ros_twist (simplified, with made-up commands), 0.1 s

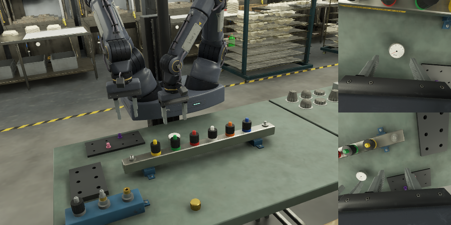R 348 -287 1025, 1 0 -100, -16 -99 0, 46. L 292 -92 939, -1 1 -100, 0 -100 -1, 72. Base. Camera 1267 -440 1437, -86 29 -41, 34 94 -7

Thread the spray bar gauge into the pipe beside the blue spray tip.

right_twist: {linear: {x: 0.000, y: 0.000, z: 0.000}, angular: {x: 0.00, y: 0.00, z: 0.00}}
right_gripper: {position: 0.046}
left_twist: {linear: {x: -0.005, y: -0.012, z: -0.095}, angular: {x: 0.00, y: 0.00, z: 0.00}}
left_gripper: {position: 0.072}
cmd_vel: {linear: {x: 0.000, y: 0.000}, angular: {z: 0.00}}
